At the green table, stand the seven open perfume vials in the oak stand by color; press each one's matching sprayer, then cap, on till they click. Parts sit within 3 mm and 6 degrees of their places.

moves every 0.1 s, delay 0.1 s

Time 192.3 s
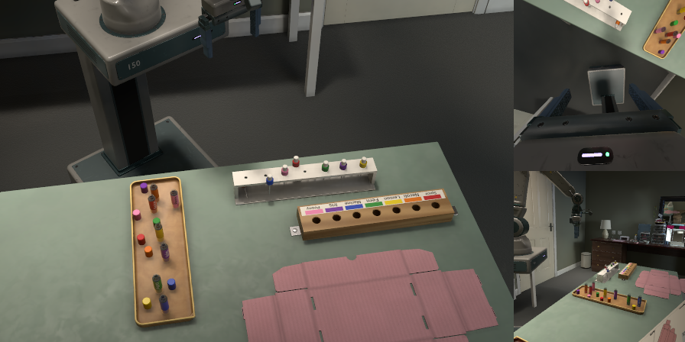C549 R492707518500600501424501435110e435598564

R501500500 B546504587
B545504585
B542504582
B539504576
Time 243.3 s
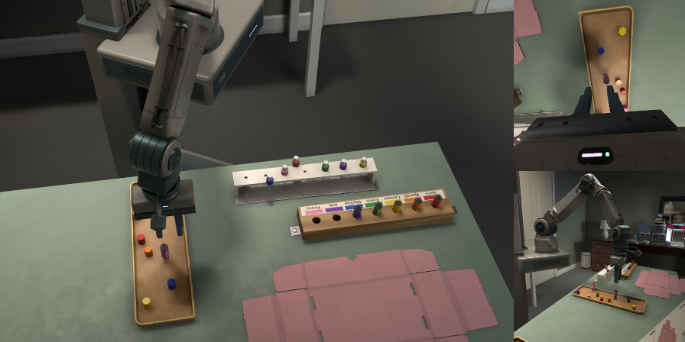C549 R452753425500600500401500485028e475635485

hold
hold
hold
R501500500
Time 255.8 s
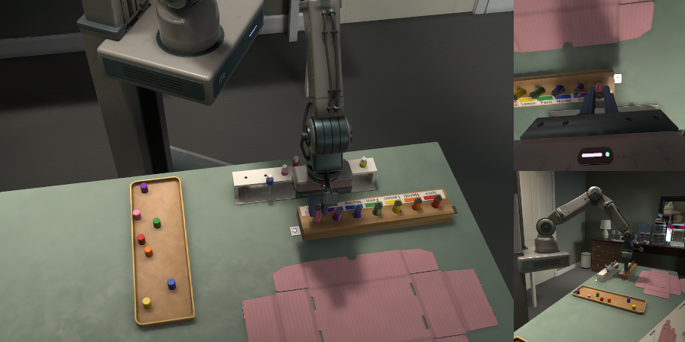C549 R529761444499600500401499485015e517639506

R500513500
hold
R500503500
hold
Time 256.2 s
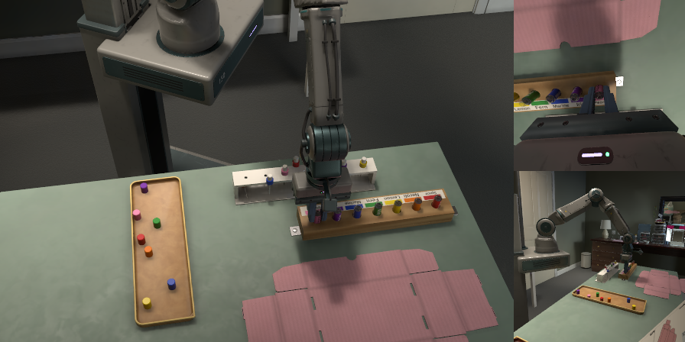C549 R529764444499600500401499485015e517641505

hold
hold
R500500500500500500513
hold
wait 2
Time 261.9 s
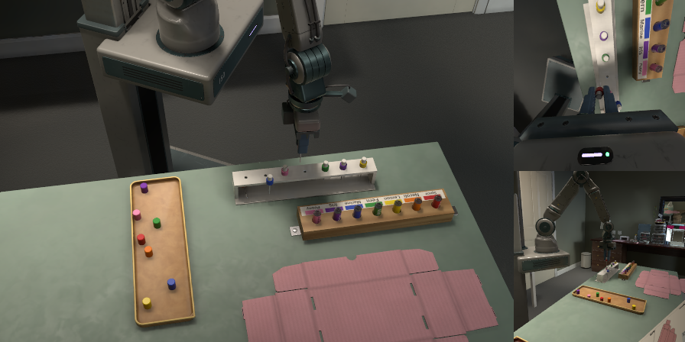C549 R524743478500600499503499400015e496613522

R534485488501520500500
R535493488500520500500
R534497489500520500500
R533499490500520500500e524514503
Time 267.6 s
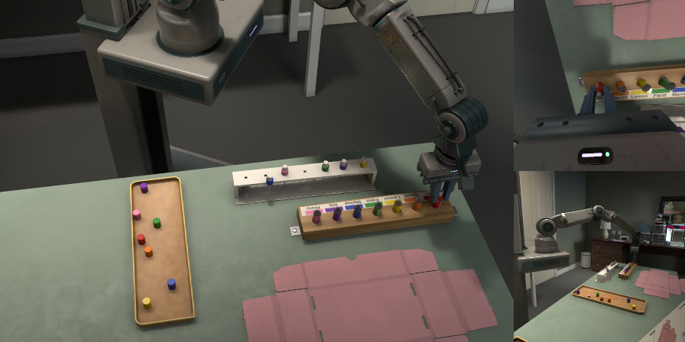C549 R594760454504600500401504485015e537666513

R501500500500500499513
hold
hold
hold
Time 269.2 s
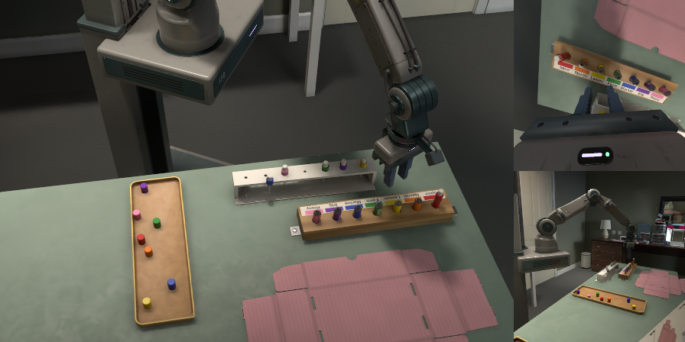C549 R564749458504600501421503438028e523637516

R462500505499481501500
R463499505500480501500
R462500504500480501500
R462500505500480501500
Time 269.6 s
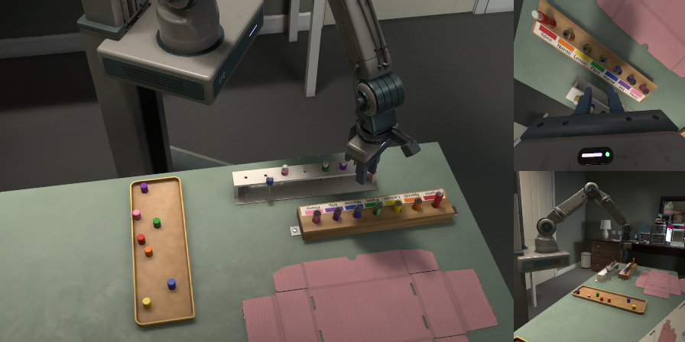C549 R549749460502600501441502419028e515630515

R463500505499481500500
R463499505499481500500
R462500505500481501500
R462500505500480501500
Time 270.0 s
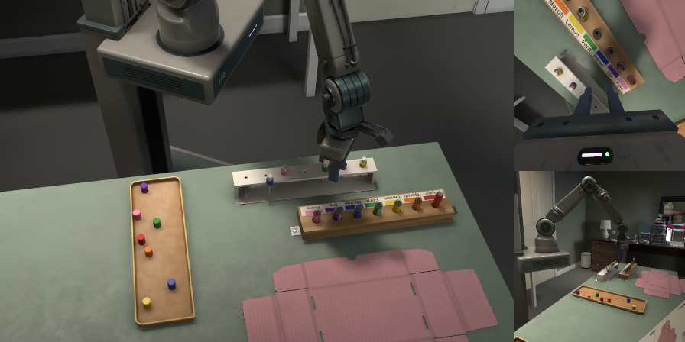C549 R535748462502600501462501408028e505623513

R462500505500480501500e479488498
R461499505499481501500e479488499
R460500505499481501500e478489498
R460501505499481500500
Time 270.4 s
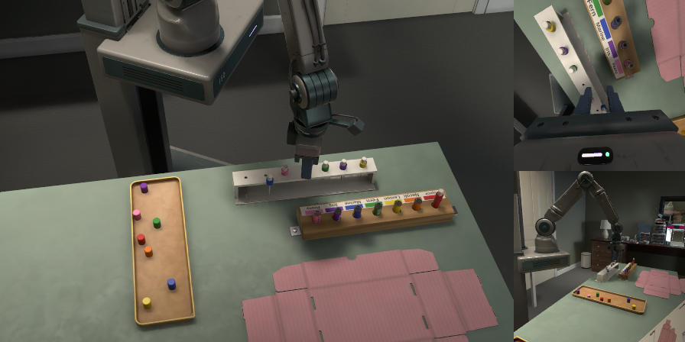C549 R518748464501600500491500400028e496618512

R460503505500481500500
R465507505500483501500
R473511504500487501500
R486509502500493500500
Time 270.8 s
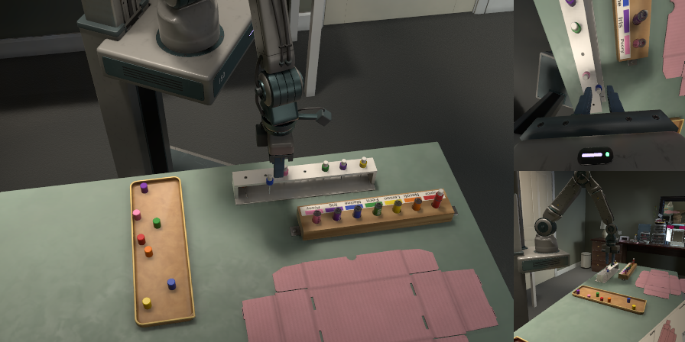C549 R506751466500600500511500401028e488617509

hold
R499500500
hold
hold
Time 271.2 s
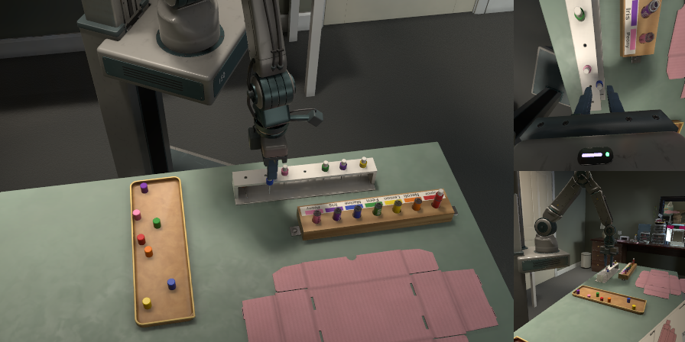C549 R504752466500600500513500401028e487617508

hold
hold
R500513500
R500524500
R500525500
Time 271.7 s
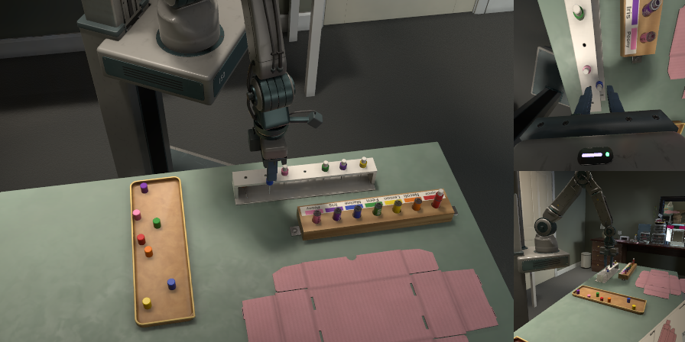C549 R504756466500600500513500401028e488620505

R500515499
R499506500
hold
hold
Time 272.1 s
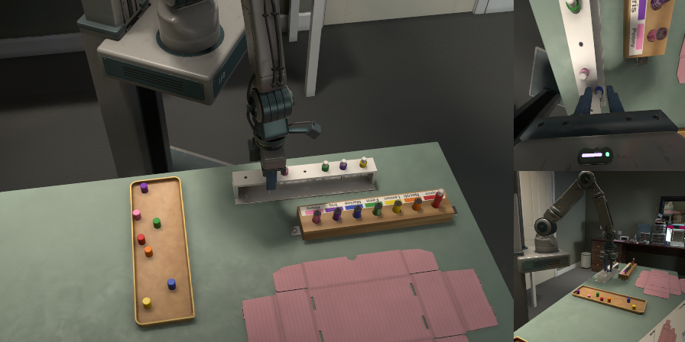C549 R504761466500600500513500401028e489622502

R500500501500500501472
hold
hold
hold
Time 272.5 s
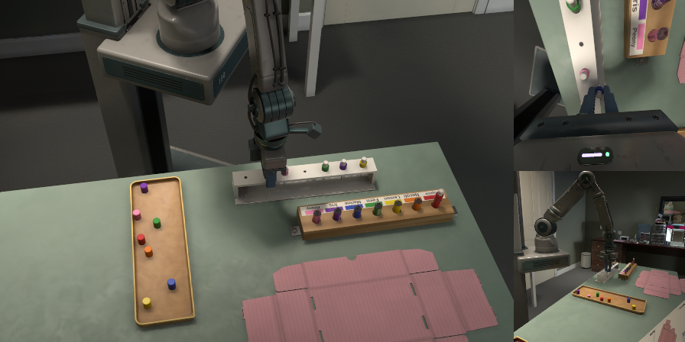C549 R504760466499600500513500401015e490622503

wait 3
R501497498
R501492497
R503481496500502500500
R506473497500506500500
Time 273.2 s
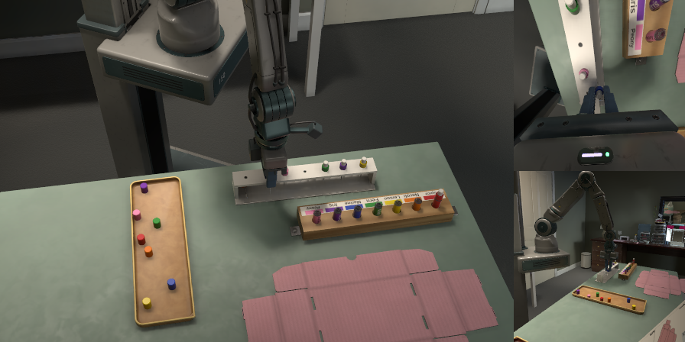C549 R504758466499600500513500401015e489620505

R513471495500512500500
R519476493500517500500
R522483492500519500500
R521488492500520500500
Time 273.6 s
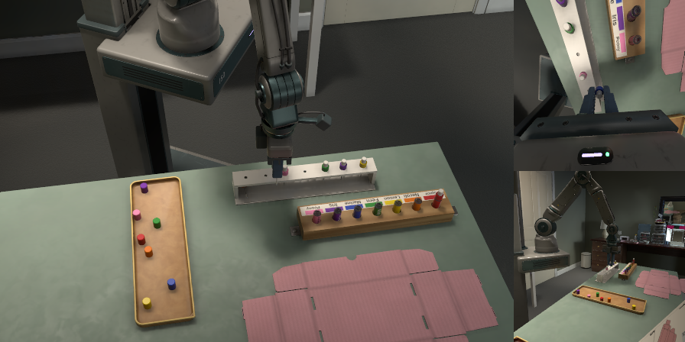C549 R511747463500600500492500400015e492617511

R520492492500520500500
R520495492500520500500
R520497492500519500500
R520498493500519500500
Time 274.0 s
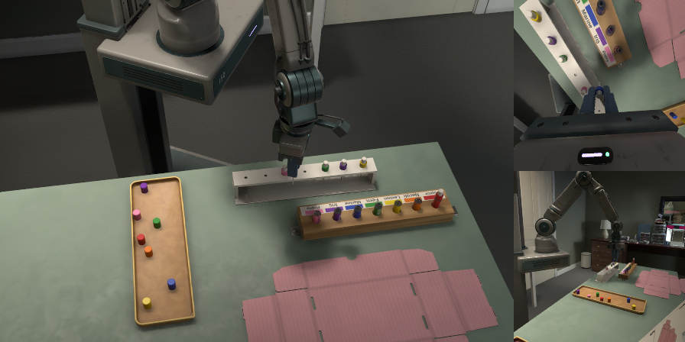C549 R519745460499600500465500406015e497619513

R520499493500520499500
R519500493500520500500
R519500492500520500500
R520500492499520500500
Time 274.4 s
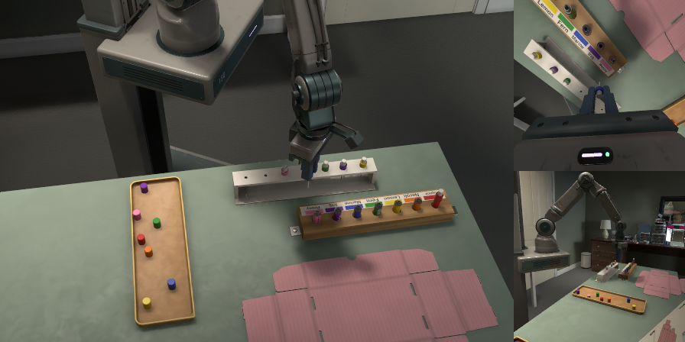C549 R526744457500600500444500417015e504622513

R520500493499520500500e518511504
R520500493500519500500e518511504
R520500493500519500500e517512503
R519500492500520499500e515511502
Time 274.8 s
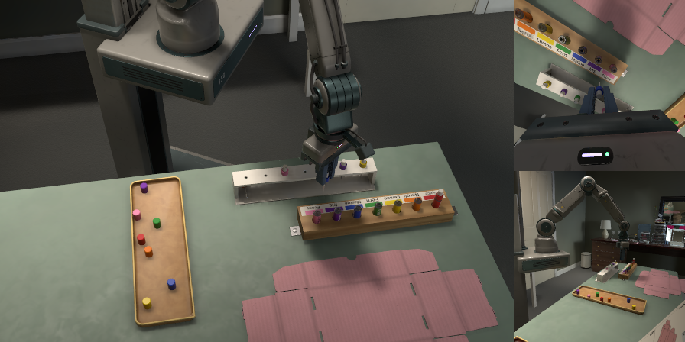C549 R534744454500600500423500436015e511626515

R519500492500520499500e515512502
R520500492500520500500e515513501
R521501492500520500500
R521501492500520500500
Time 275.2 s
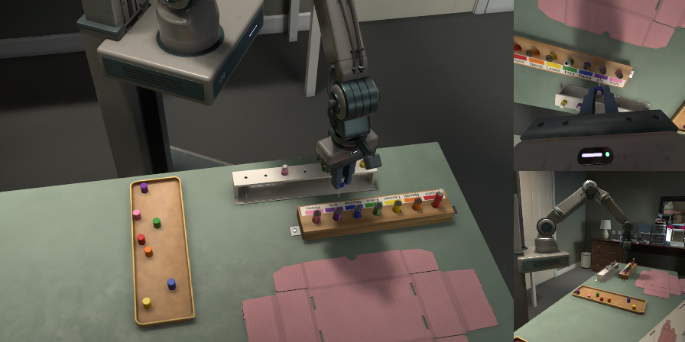C549 R543745450500600500407500463015e517632515

R521501493500519500500
R519502493500517500500
R512502495500511500500
hold
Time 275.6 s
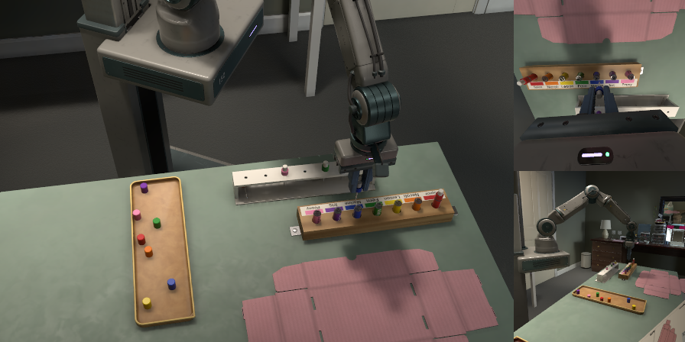C549 R550745448500600500401500484015e521637515

hold
hold
hold
R500502500
R500505500
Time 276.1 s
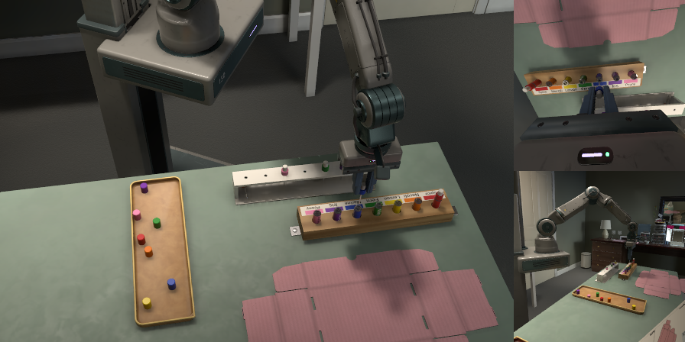C549 R551745448500600500401500485015e522637515

R500509500
R500513500
R500518500500500499500
R500521500
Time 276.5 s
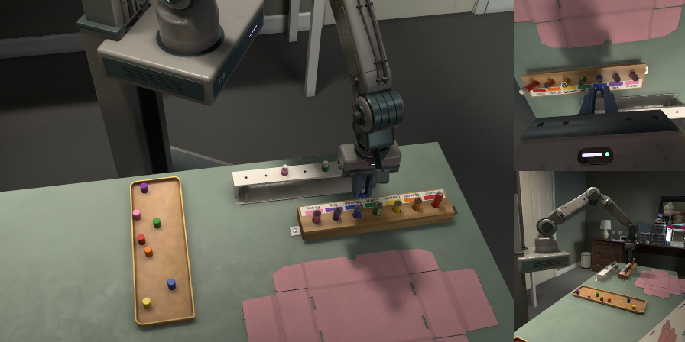C549 R551749448500600500401500485015e523639514

R499519500
R500515500
R500511500
R500508501
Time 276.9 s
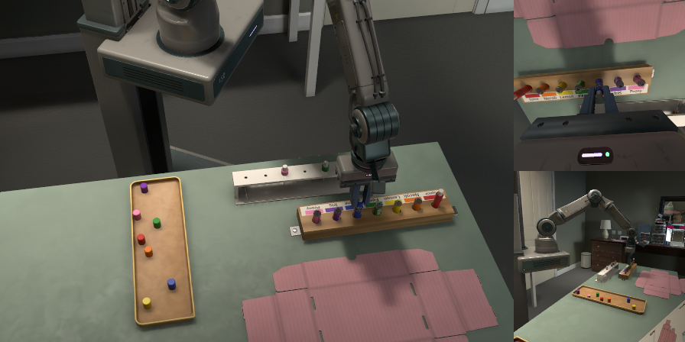C549 R551757448501600500401501485015e524643511

R500506501
R499505501
hold
hold
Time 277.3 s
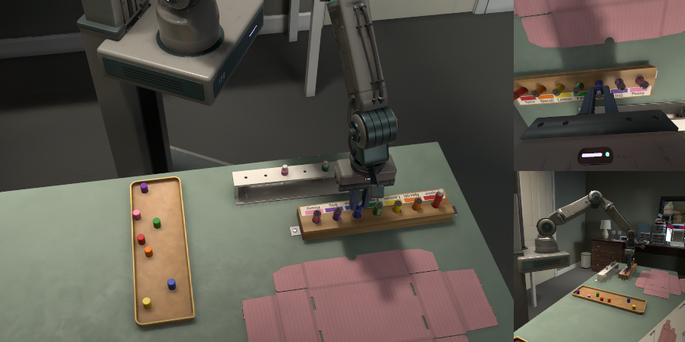C549 R551759448501600499401501485015e524643511

hold
R499508501
R499513502
R498516502
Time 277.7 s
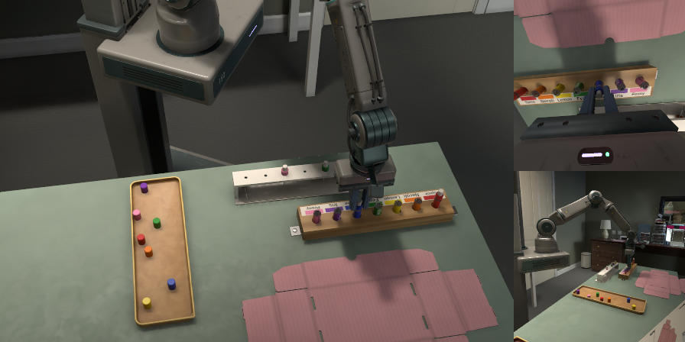C549 R551759448501600499401501485015e524643511

R498518503
R498517503
R499513502
R500506501
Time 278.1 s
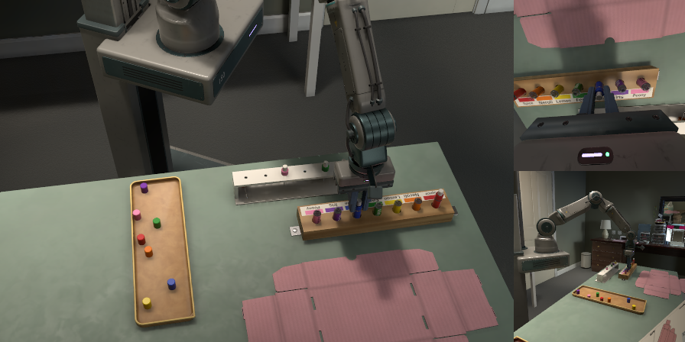C549 R550760448501600499401501485015e524644511

R500500500
R501498499
hold
R500499500
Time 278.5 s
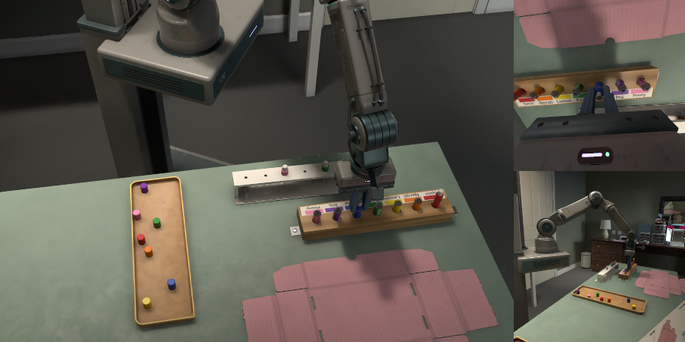C549 R551760448501600500401501485015e524644511

hold
hold
R500500500500500500513
hold
hold
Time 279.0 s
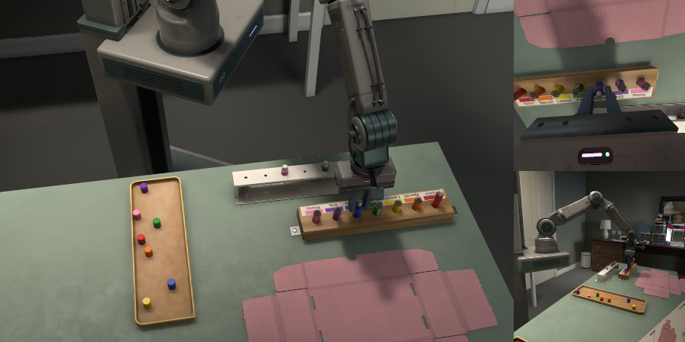C549 R551760448501600500401501485028e524644511

hold
R500492500500500500496
R500479500
R491468504
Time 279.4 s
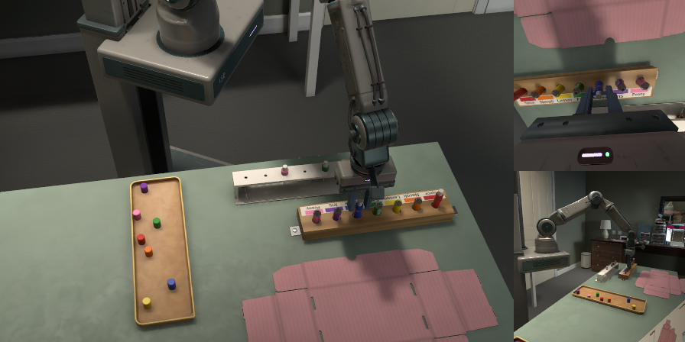C549 R551755448501600500401501485024e523642511

R476466512500499500500
R460474520500498501500
R450486524500497501500e478466516
R447496526500497500500
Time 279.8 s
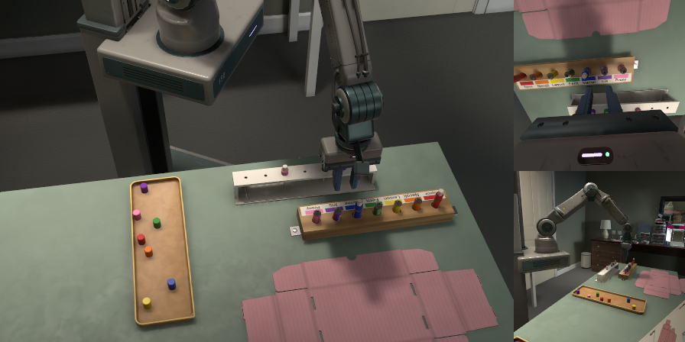C549 R537746454500600499401500483024e515629518

R446499526500498500500
R446499526500498501500
R446500527500497501500
R446501527
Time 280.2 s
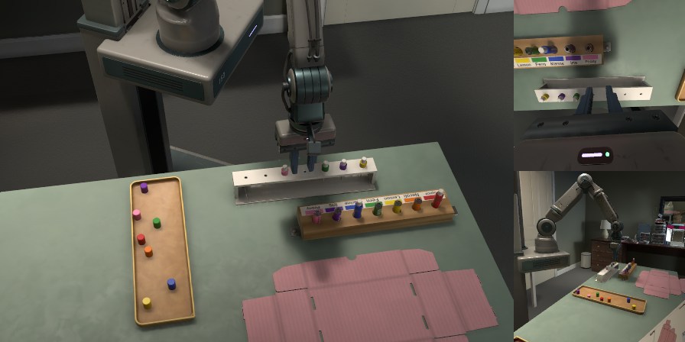C549 R516746465500600499402500480024e504618521

R446500527501497500500
R448505526
R450514525500498501500
R460523520500498501500
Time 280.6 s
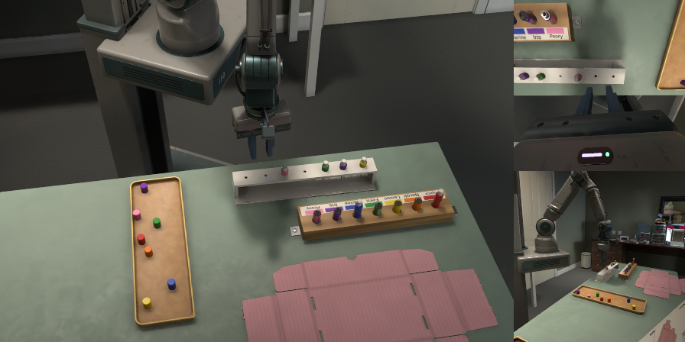C549 R494748476500600499403500477024e493612520

R475528512
R489524505
R497514501
R500503500
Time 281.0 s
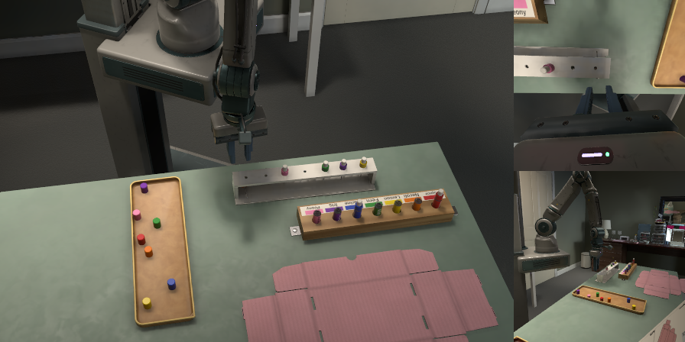C549 R488757479499600500403499476024e489616511

hold
hold
hold
R501510500500501500496
R502519499500503500500
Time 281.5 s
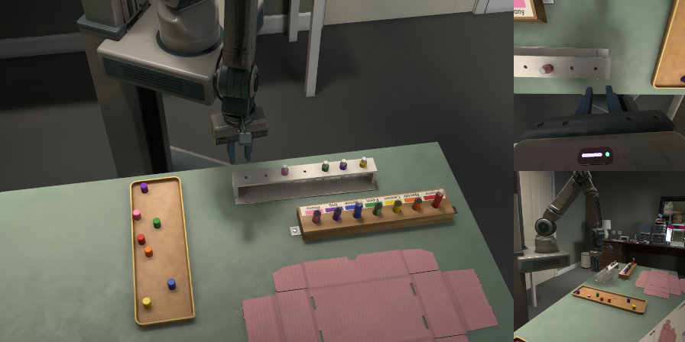C549 R488758479499600499403499476022e490616510

R503525499500504500500
R503524499500503500500
R501522500500502500500
R500519499
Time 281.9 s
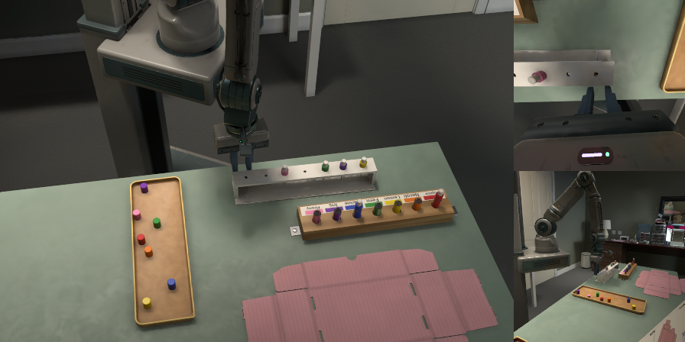C549 R489768479499600500402499480020e490623501

R500514499
R500509500
hold
hold
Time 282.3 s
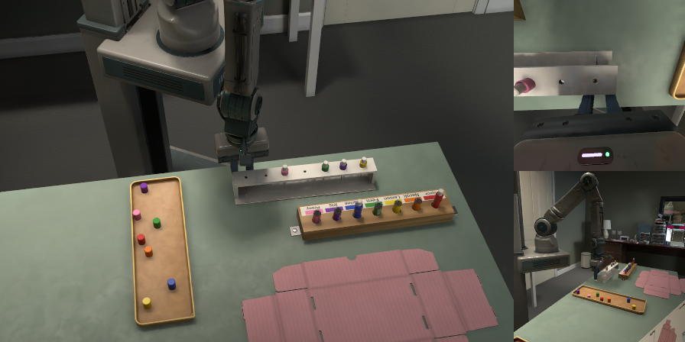C549 R488772479499600500402499480020e489626497

hold
R501500500500500500487
hold
R500500500
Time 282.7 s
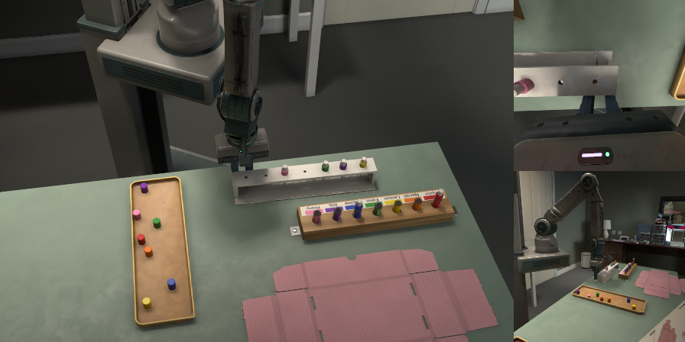C549 R489772479499600500402499480010e489626497

hold
R499499505
R498499512500500500496
R497500516
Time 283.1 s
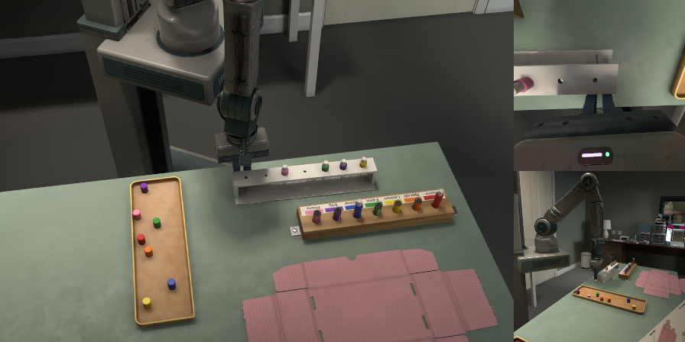C549 R488772481499600500402499480009e488626497

R496504517
R497505512
hold
hold
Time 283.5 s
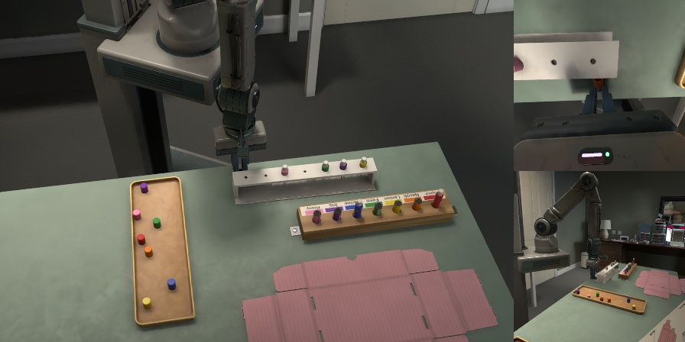C549 R487773486499600500402499481009e484626495

hold
R500500500500500500519
hold
hold
hold
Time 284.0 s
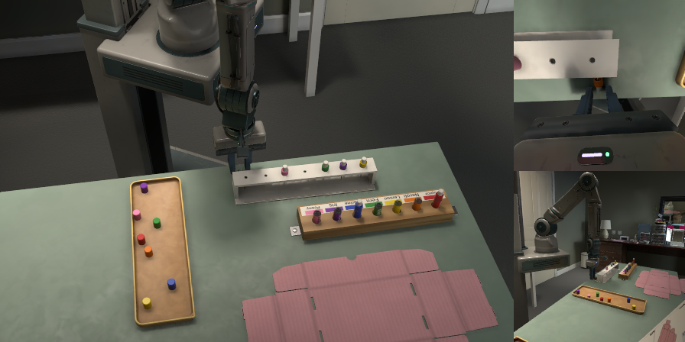C549 R487773486499600500402499480028e485626495

R500498500500500500496
R500486500
R501475498
R502479493
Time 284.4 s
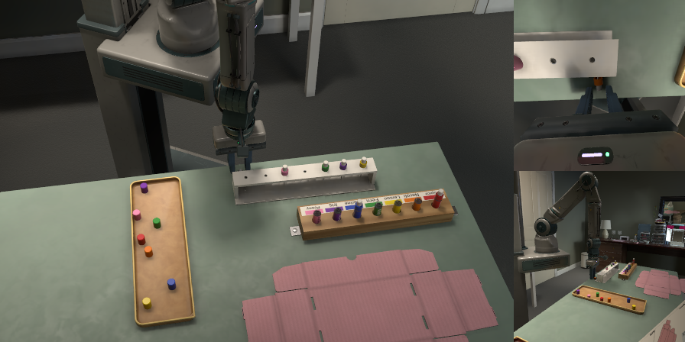C549 R487770485499600500402499480024e486622501

R503492488
R502501489
R501501495
hold
